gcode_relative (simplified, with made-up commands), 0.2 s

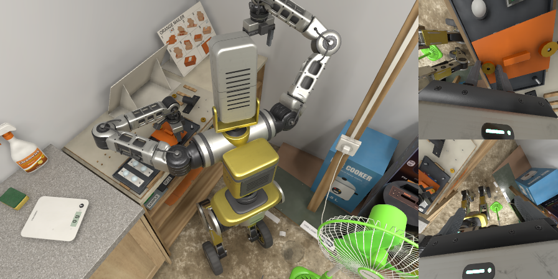R 316 -250 438, 0 0 -100, 0 -100 0, 110. L 333 146 75, 0 0 -100, 100 -4 0, 33. Base. Camera -504 320 1088, 58 -23 -78, -43 -90 -6

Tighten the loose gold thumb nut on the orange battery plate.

T2 G91 G1 X0.0 Y0.0 Z0.0 A0.0 B0.0 C-12.2 S0.0
